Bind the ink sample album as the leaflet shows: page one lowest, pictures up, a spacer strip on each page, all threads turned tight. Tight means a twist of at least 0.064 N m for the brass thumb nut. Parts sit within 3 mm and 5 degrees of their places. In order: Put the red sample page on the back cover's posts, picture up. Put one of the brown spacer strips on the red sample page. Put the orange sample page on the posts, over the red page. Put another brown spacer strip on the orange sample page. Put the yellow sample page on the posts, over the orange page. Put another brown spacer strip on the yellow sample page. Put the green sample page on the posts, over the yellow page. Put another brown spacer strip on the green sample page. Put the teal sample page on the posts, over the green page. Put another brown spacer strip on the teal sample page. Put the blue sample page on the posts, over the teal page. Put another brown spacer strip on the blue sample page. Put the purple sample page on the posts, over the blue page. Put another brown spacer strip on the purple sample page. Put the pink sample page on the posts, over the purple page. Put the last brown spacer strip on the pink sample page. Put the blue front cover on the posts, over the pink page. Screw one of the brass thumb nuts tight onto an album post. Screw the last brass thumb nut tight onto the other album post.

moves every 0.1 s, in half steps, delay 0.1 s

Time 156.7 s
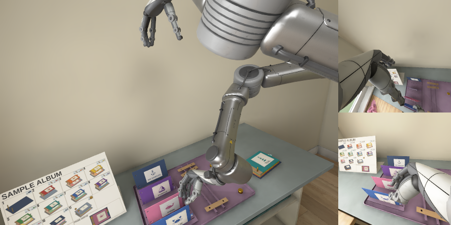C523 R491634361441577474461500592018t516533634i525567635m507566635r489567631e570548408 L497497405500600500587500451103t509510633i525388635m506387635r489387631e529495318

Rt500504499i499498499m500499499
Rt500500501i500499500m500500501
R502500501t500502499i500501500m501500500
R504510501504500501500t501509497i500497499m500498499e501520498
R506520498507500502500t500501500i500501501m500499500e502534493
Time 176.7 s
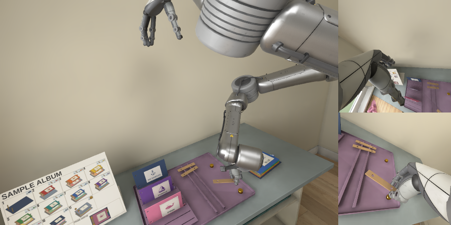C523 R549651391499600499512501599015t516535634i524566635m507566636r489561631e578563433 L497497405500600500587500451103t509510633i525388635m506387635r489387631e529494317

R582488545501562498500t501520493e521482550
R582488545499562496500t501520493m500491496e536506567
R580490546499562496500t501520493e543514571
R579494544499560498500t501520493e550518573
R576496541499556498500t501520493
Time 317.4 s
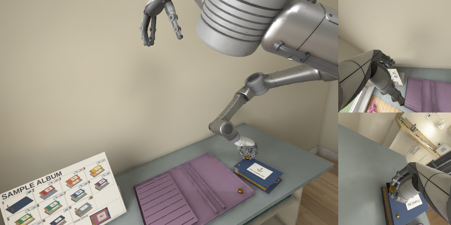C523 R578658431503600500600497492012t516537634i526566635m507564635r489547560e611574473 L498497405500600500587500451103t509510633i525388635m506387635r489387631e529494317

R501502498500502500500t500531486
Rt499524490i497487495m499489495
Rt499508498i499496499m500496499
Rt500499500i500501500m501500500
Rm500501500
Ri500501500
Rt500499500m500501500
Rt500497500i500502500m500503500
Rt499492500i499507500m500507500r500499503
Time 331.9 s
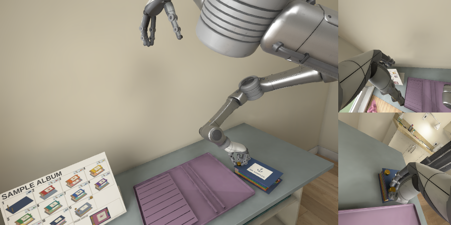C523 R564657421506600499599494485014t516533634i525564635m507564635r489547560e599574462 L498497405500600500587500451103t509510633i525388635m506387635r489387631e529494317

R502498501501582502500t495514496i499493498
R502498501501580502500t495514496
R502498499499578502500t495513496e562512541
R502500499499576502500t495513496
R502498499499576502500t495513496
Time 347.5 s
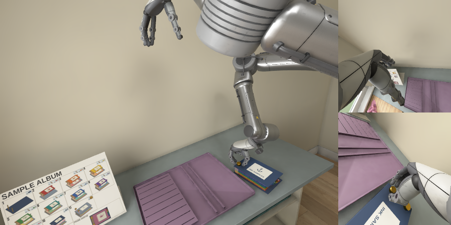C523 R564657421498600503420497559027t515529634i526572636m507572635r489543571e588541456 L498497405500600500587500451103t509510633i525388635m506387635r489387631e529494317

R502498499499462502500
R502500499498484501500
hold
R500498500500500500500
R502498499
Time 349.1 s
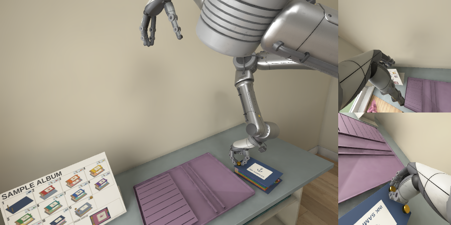C523 R564658422497600502420496560014t516534634i526565636m506565635r489543569e589540457 L498497405500600500587500451103t509510633i525388635m506387635r489387631e529494317

R501498498500590500500t501516495i498491497m500494497r500500497
R499498498502592499500t501517494i498490496m500493497r500500497
R499498498502590499500t501516494r500501497
R499498498500590500500t501516495r500501497
R500498500500590500500t501516495
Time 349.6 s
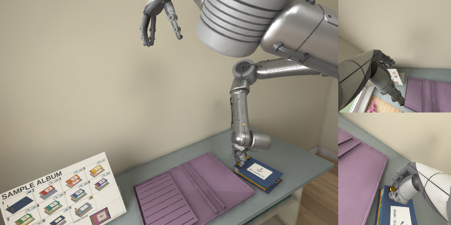C523 R564658421499600504487496599013t516535633i526564635m507565634r489544564e587552453 L498497405500600500587500451103t509510633i525388635m506387635r489387631e529494317

R500498500500590500500t501516495r500501498
R500498500500590500500t501517495i498491497
R501498502500590500500t501517495r500501499
R501498502501590502500t501517494m499494498r500501499
R501498502499588502500t501517494
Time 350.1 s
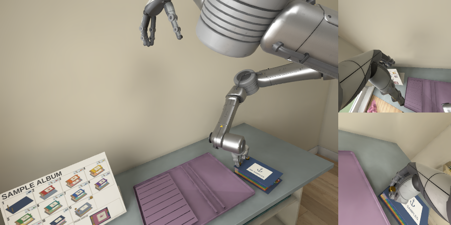C523 R564658421503600503565496576013t516535634i526565635m507565634r489546561e589564454 L497497405500600500587500451103t509510633i525388635m506387635r489387631e529494317

R501498502499588502500t501516495
R502498501498590501500t500516494
R502498501500590500500t500516494
R502498501501588502500t500516494
R502498501499586502500t500516495
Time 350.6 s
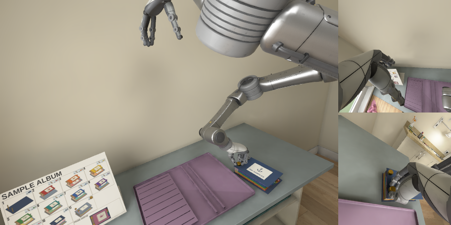C523 R563658421504600501600496502013t516535633i526565635m506565635r489546560e597573460 L498497405500600500587500451103t509510633i525388635m506387635r489387631e529494317

R502498501499584502500t500516495
R502498501499582502500t500516495
R502498501499580502500t500516495
R504498499499578502500t500516494
R504498499501576502500t500516494e563508538
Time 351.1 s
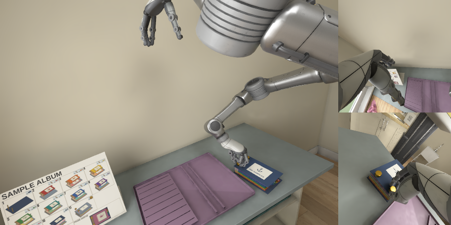C523 R563658422503600498573497432013t516535633i526565635m506565635r489546560e612580471 L498497405500600500587500451103t509510633i525388635m506387635r489387631e529494317

R504498499501576502500t500516495
R504498499499574502500t500516495
R504496499499572502500t500516495
R504498499499568502500t499516495
R503498497499564502500t499516495
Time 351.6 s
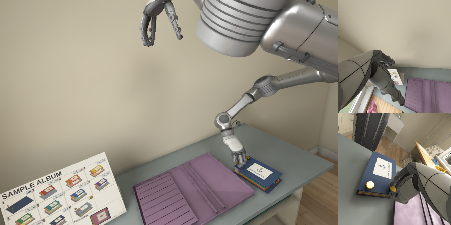C523 R564658422501600497512497401013t516535633i526565635m506564635r489546560e629581481 L498497405500600500587500451103t509510633i525388635m506387635r489387631e529494317

R501498498501560502500t499517495
R501498498501556502500t499517495
R503498495501550504500t499516494
R503498495501544504500t499516494i498490496
R501498498501536502500t499517494
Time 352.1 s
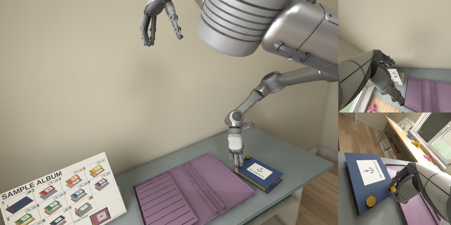C523 R564658422499600497459497409013t516535634i526565635m506564635r489546560e641579486 L498497405500600500587500451103t509510633i525388635m506387635r489387631e529494317

R501498498498528501500t499517495i498491497
R501498498500518500500t499516495
Rt499517495
Rt499516495i498490497
Rt499516495
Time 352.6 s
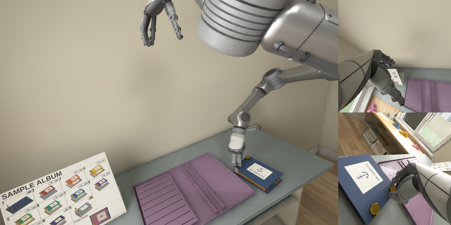C523 R564658422498600497440497420013t516535633i526565635m506564634r489546560e643575488 L498497405500600500587500451103t509510633i525388635m506387635r489387631e529494317

Rt499516494
Rt499517494
Rt499508498i499495499m500497499
R501498498500496500500t500500501i500499500m500499500
R503498497500490500500t500499500i500501500m500501500
R503498497500484500500
R501498498500474500500t500500499i500501499m500501499
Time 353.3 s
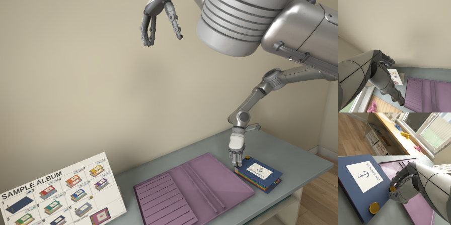C523 R564658422498600497444497417016t516533634i526566636m506566635r489546560e643576488 L498497405500600500587500451103t509510633i525388635m506387635r489387631e529494317

R501498496500464500500t500499500m500501500
R501498496500456500500t499496500i500504500m500504500
R499498498500452500500t499496500m500504500
R499498498500446500500t500498500r500499501
R499498498500440500500i500502500m500502500r500498505
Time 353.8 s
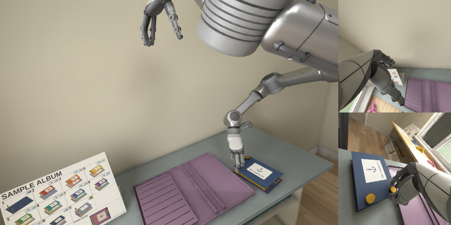C523 R564658422499600496478496402025t515529634i526570635m506570635r489546560e639580485 L498497405500600500587500451103t509510633i525388635m506387635r489387631e529494317

R499498498502436499500r500498508
R499498498502432499500m501501501r500499508
R499498498502430499500r500499505
R499498498502428499500r500500503
R501498498504424499500
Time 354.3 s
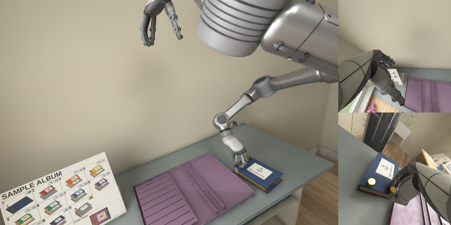C523 R564658422500600496539496408026t515529634i526572635m507572635r489543570e625581479 L498497405500600500587500451103t509510633i525388635m506387635r489387631e529494317

R499498496504422499500r500500501
R499498498504422499500
R501498498504420499500
R501498498504418499500
R499498498504416499500
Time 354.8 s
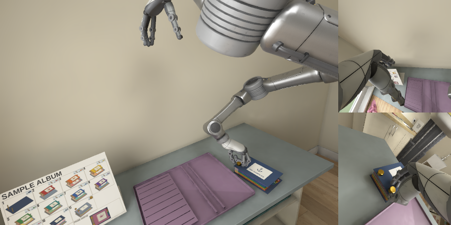C523 R564658422502600497590497457026t515529634i526572635m507572636r489543571e607578468 L498497405500600500587500451103t509510633i525388635m506387635r489387631e529494317

R499498498502414499500
R502498499502412499500
R502498499504412501500
R501498498504410501500
R501498498502410501500
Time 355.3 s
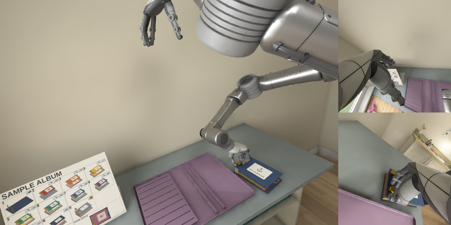C523 R564658422503600500594497534026t515529634i526572635m507572635r489543571e595571459 L498497405500600500587500451103t509510633i525388635m506387635r489387631e529494317

R502498499502410501500
R502498499502410501500
R504498499502410499500
R504498499502412499500
R504498499501412502500
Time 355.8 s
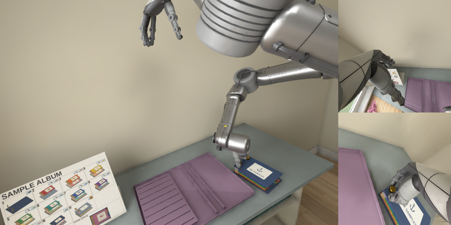C523 R564658421502600503537497593026t515529634i526572635m507572636r489543571e589561454 L498497405500600500587500451103t509510633i525388635m506387635r489387631e529494317

R504498499501412502500
R504498499500412500500
R504498499500412500500
R504496499500412500500
R502496499501414502500
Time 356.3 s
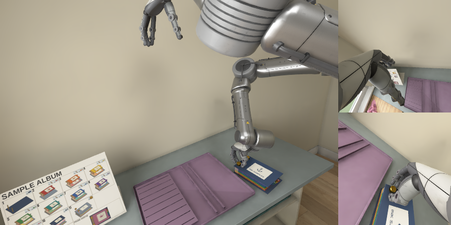C523 R564658421499600503457497590026t515529634i526572635m507572635r489543571e587549454 L498497405500600500587500451103t509510633i525388635m506387635r489387631e529494317

R502498501501414502500e510454512
R502498501500424500500
R502498501500440500500
R502498501500460500500
R502498501498482501500
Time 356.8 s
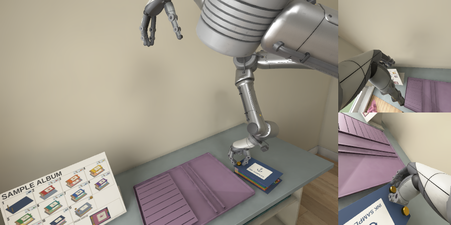C523 R564658422497600502410496543026t515529634i526572635m507572635r489543571e590538457 L498497405500600500587500451103t509510633i525388635m506387635r489387631e529494317

hold
hold
hold
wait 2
R501500502
hold
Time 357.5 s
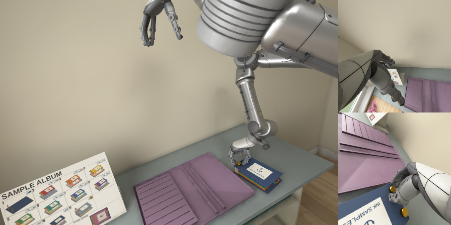C523 R564658422497600501408497539026t515529634i526572635m507572635r489543571e591536459 L498497405500600500587500451103t509510633i525388635m506387635r489387631e529494317

hold
hold
R501498498502502501500t500502501i499496500m500496500
R503498497502506501500t501503501i499495500m500495500
R503498497t501504500i500495500m500494500
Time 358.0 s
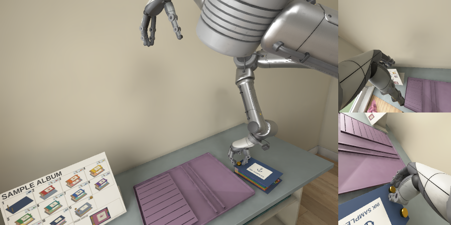C523 R564658422496600502408496540023t515530634i526569636m507569636r489543571e591537459 L498497405500600500587500451103t509510633i525388635m506387635r489387631e529494317

Rt501506500i500496500
Rt500503499i500499499m500499499
R501498498500504500500t501510497i499496498m499496497r500500498
R503498497500522500500t501517494i499493497m499492496r500500497
R503498497500542500500t502519493i499491497m499491496r500500497
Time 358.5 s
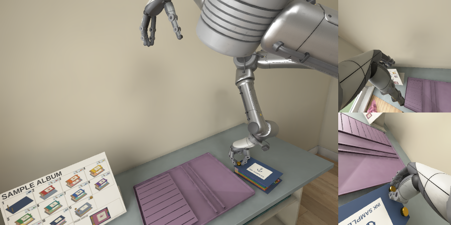C523 R564658422496600502410496544015t516535634i525566635m507566635r489544570e590537458 L498497405500600500587500451103t509510633i525388635m506387635r489387631e529494317

R501498498500562500500t501517494r500500497e488532487
R499498498500578500500t501517495i498490497r500500497
R499498498500588500500t501516495r500500497
R501498498500590500500t501517494m500492497r500501497
R501498498500590500500t501517494r500501497
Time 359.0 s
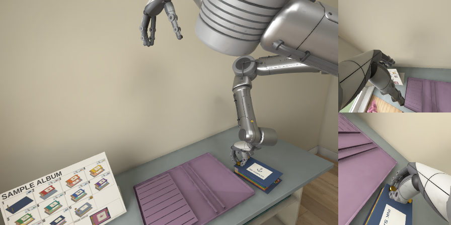C523 R564658422498600503456496590013t516536634i526566635m506565634r489544565e588547455 L497497405500600500587500451103t509510633i525388635m506387635r489387631e528494317

R499498498500590500500t501517494r500501497
R500498500500590500500t500517494
R500498500500590500500t500517494r500501498
R500498500500590500500t500517494
R501498502501590502500t500517494r499502499
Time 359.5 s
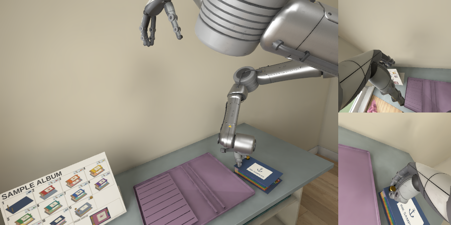C523 R564658421501600504537496593013t516536634i526566635m506565635r489545561e588559454 L498497405500600500587500451103t509510633i525388635m506387635r489387631e528494317

R501498502501588502500t500517494
R502498501498588501500t500517494
R502498501498590501500t500517494
R502498501501590502500t500517494m500493497
R502498501501588502500t500517494
